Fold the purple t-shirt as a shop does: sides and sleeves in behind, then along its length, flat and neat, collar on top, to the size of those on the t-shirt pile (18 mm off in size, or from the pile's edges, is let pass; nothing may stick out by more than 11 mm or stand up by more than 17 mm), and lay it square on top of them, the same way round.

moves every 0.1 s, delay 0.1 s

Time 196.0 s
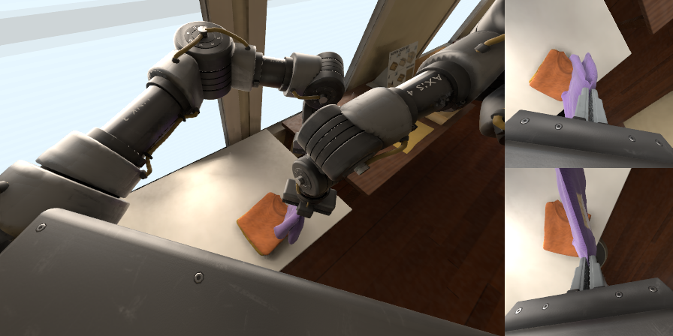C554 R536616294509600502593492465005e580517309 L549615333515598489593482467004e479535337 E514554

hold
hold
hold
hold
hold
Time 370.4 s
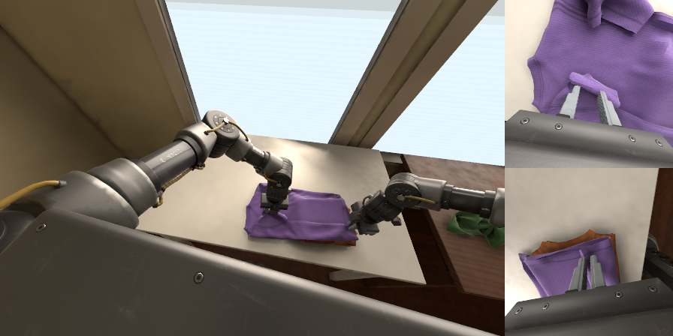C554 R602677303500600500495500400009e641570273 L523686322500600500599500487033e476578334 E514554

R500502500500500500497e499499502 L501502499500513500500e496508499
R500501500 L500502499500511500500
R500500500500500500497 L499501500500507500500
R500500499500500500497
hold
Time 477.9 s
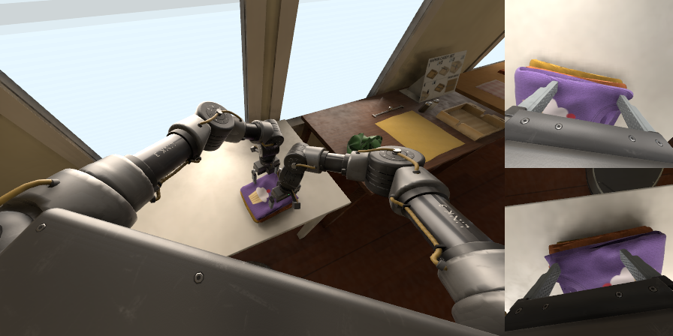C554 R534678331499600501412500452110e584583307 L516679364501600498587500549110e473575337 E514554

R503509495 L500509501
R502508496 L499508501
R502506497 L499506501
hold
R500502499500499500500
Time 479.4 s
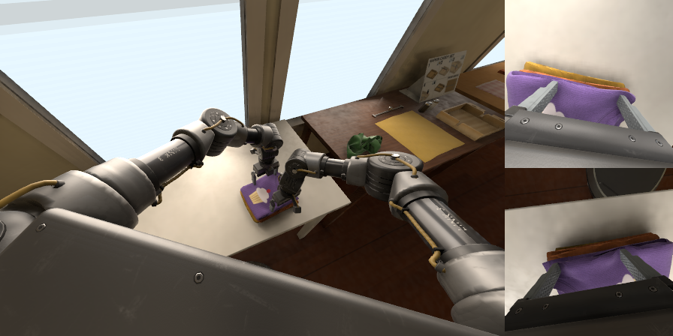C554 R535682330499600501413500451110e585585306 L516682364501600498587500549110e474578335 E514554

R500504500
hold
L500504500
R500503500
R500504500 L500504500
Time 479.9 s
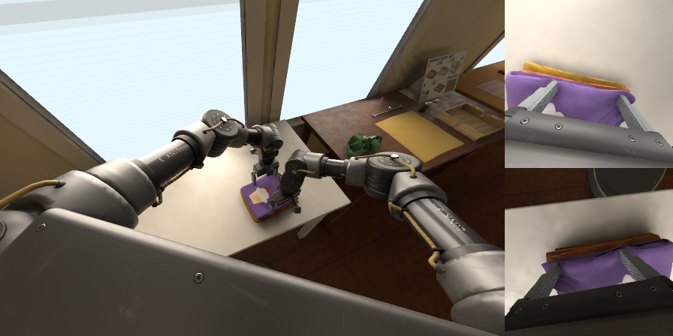C554 R535683330499600502413500451110e584586306 L516683364501600498587500549110e475578335 E514554

L500504500
R500504500 L500505500
hold
hold
R500505500
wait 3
R501499500 L500499500
R500493500 L500494500
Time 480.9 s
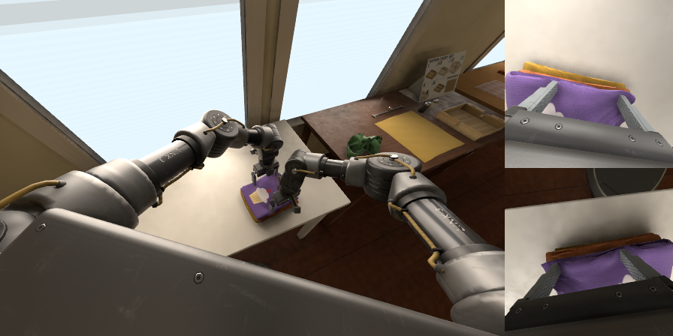C554 R535683330499600502413500451110e584586306 L516682365501600498587500549110e475578335 E514554

R499487500 L499489500
R495483498 L495485498
R485482494500501499500 L486482491
R474484490 L477483483
R468490489 L471490481
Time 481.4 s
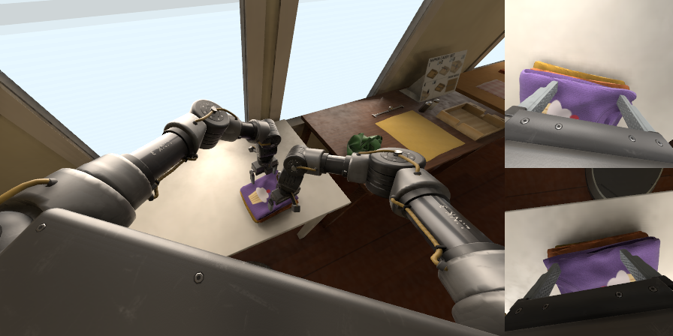C554 R530676328499600502412500452110e582583308 L511676361501600499587500549110e465572340 E514554

R469496489e475495506 L472496482
R474502491e476493506 L477502485
R480503492e480495504 L483503488
R489503495e489499501 L490503493
hold
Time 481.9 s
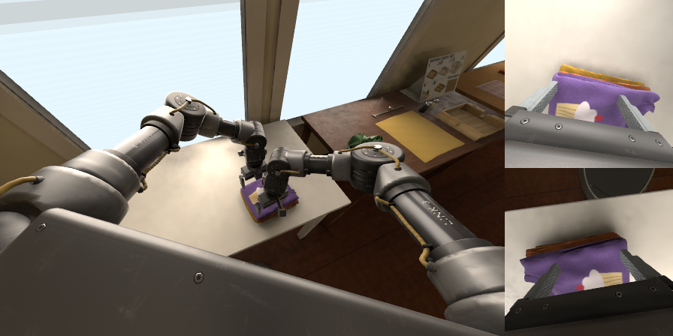C554 R519676323500600501412500452110e572581309 L502676355501600499587500549110e453571343 E514554

hold
hold
L500501499
R500501500500499500500
L500502499
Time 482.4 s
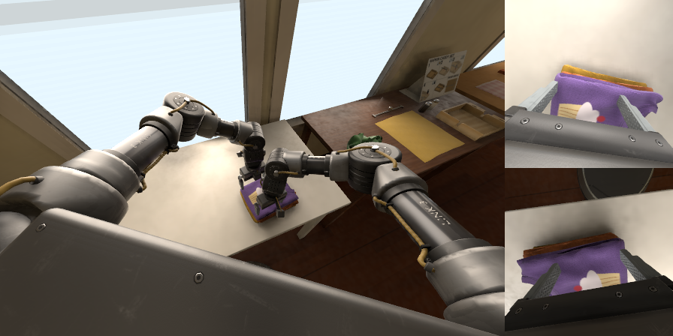C554 R519676324500600501413500452110e572581309 L501676354501600498587500549110e452571343 E514554

R500503499500499501500 L500502499
R501504498 L500504499
R502506497 L500506500
R502507497 L500508501
R502509496 L499509501
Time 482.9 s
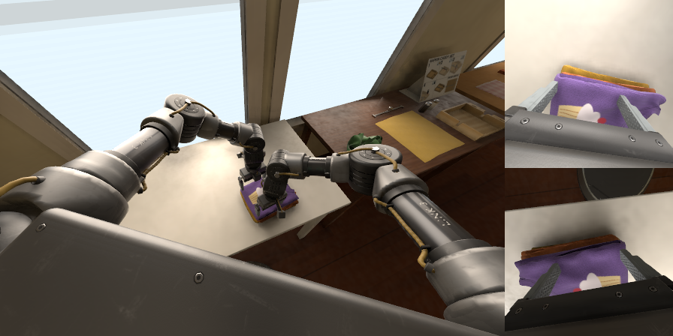C554 R519678323499600501413500451110e573583309 L501678354501600498587500549110e453573343 E514554

R501509497 L499509502
R501509497 L499508502
R501507498 L500507501
R501506498 L499506501
R501504498 L499505500
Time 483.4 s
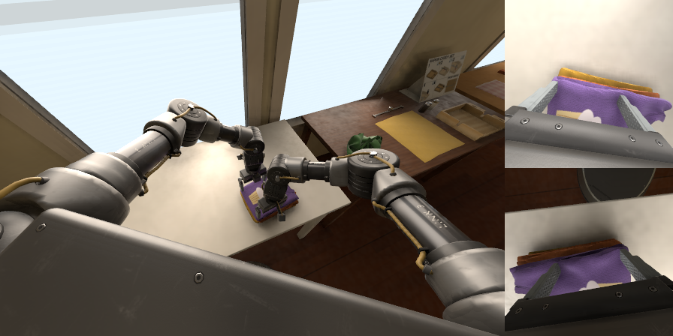C554 R520682322499600502413500451110e573585308 L501682355501600498587500549110e454575342 E514554

hold
hold
hold
R500502500
R500503500 L499503501
R500503500
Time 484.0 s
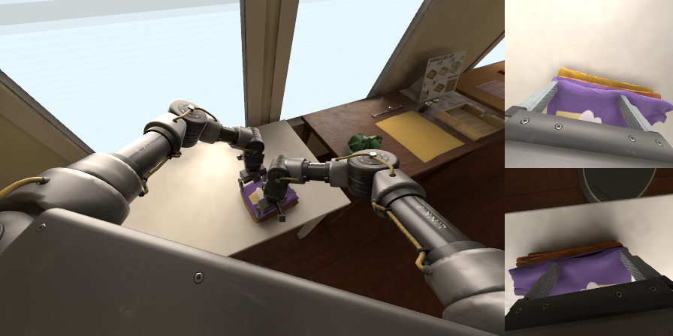C554 R520682322499600502413500451110e573586308 L501682355501600498587500549110e454576342 E514554

R500503500 L499504500
R500504500
L499504501
L499504501
R501504500 L499505501
hold
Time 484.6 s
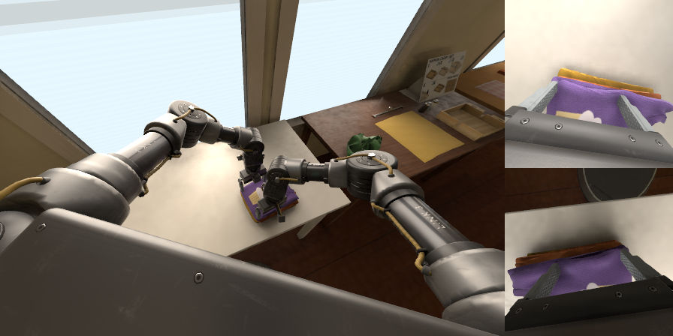C554 R520683322499600502413500451110e573586308 L501683355502600498587499549110e454576342 E514554

hold
R500504499
L499505501
R500505500
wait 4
R501499499 L499500501
R501494500 L499495501500501502500
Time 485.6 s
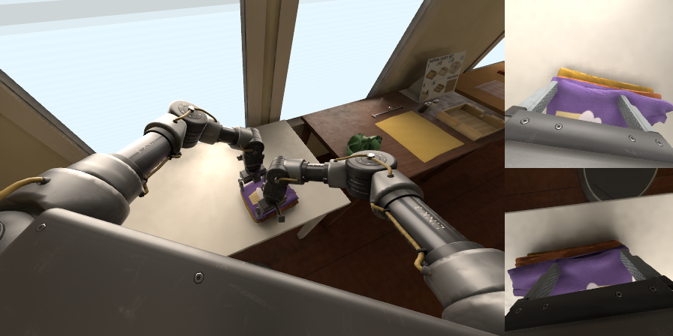C554 R520683322500600503413501451110e573586308 L501683356502600499587499549110e454576342 E514554

R501488500498500501500 L500489501
R501482501 L501484501
R503478502 L504479502
R506477505 L506478504
R508480507 L509479505
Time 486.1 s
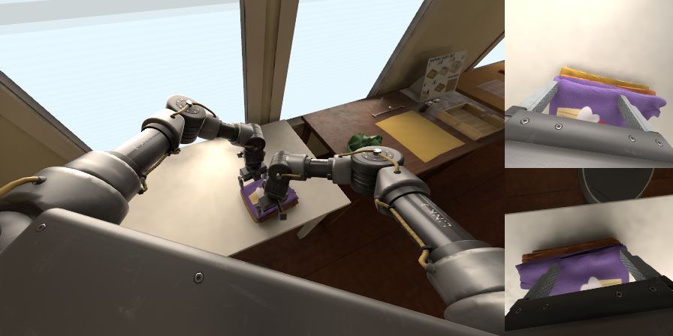C554 R521676322499600501413499451110e576581309 L502676356500600499588500548110e454571343 E514554

R508483508 L509483506
R506489506 L507489505
hold
hold
hold
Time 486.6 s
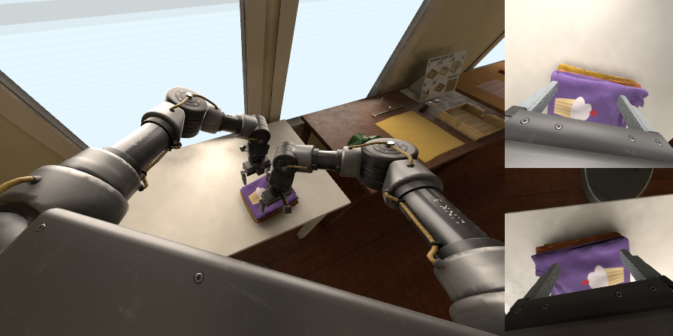C554 R523670324499600501413499451110e578578310 L505670357500600499588501548110e455568343 E514554

R500501500 L495493498
R500503501 L490485497501499499500
R501504502 L484478496501499497500
R501504502 L480477494501499497500
R501504502 L476477492501500497500
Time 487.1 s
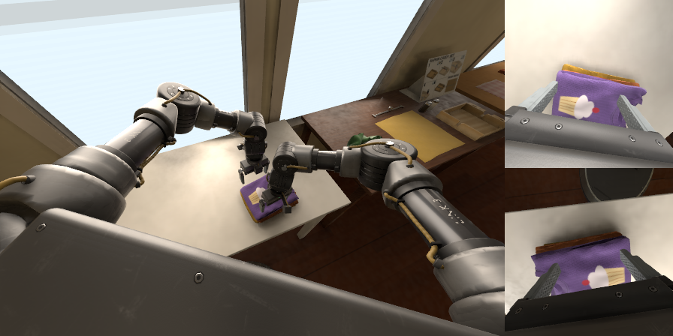C554 R523671325499600501413499451110e578579310 L500665356502600500587498549110e446563345 E514554

R501505502 L474477491501500497500
R502506502500501499500 L471478488501500498500e461482502
R502506502 L470479486501500498500e462483500
L479487489e477487500
L490494494e490494500
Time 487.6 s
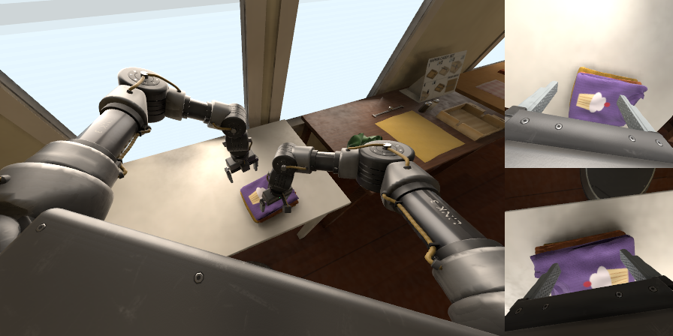C554 R524674326500600500412500452110e577580309 L488655351506600502587494549110e429556346 E514554

Re500498501 Le499500500
hold
hold
hold
hold
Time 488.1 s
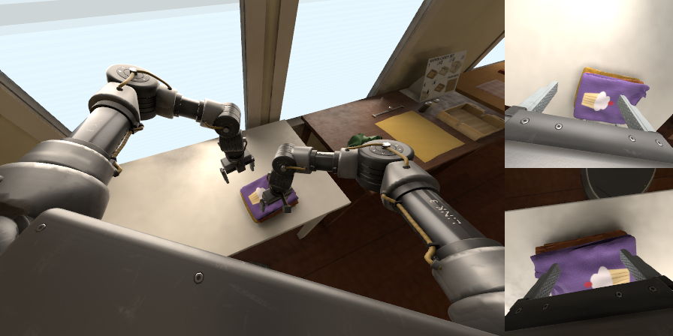C554 R524674326499600501412500452110e577579309 L487654350506600502587494549110e429556346 E514554

hold
L500500500
R500500500
hold
hold
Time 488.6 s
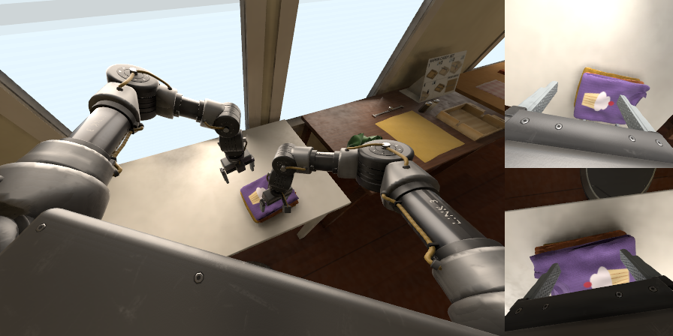C554 R524674326499600501412500452110e577579310 L487654350506600502587494549110e429556346 E514554

R500501501499499500500 L486494492
R502504502 L473487483501500500500
R502505502 L463483475
R501505501 L462484472501500499500
R501504501 L463488472
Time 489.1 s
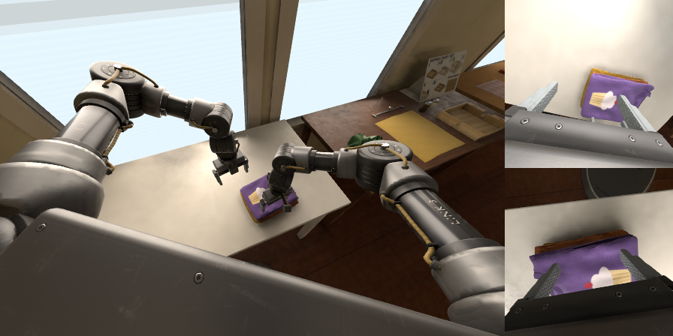C554 R525675327499600500413499451110e577580309 L477649344506600503587493549110e416552344 E514554

R502505502 L466490473
R502504502 L470493475501500500500
R501503502 L475495478
R501502501 L484498486
R500501500 L493499494
